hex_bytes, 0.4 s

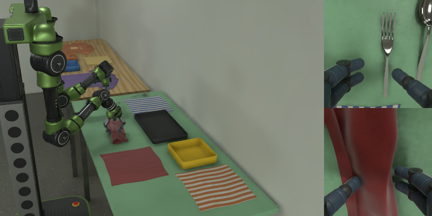R -249 993 1783, 0 100 0, -96 0 -27, 48, tips 0 -33 145, 12 32 147, -12 32 147. L -355 941 2162, 0 100 0, -29 0 96, 40, tips 0 29 145, 12 -28 147, -12 -28 147. Base. Camera 1014, 1 43 90, 100 -3 0

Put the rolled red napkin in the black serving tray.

800800800800800800BAD80085B7FA80079B7F78007A57FA800800800800800800AF0800800800800800800800800800800800800
